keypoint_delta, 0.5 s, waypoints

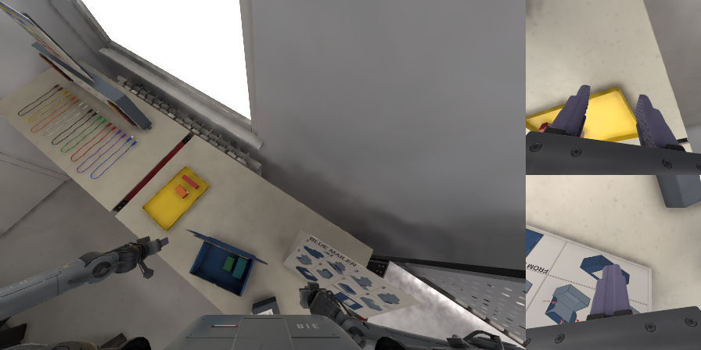R 177 811 -177, 0 100 0, -100 0 0, 0. L -469 842 -1, -6 97 23, -96 0 -28, 59. Base. Head 0 69. Camera 966, 0 93 36, 100 0 0

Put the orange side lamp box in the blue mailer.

R501500500504500500495500500 L539529705492500458460501517 B500500500
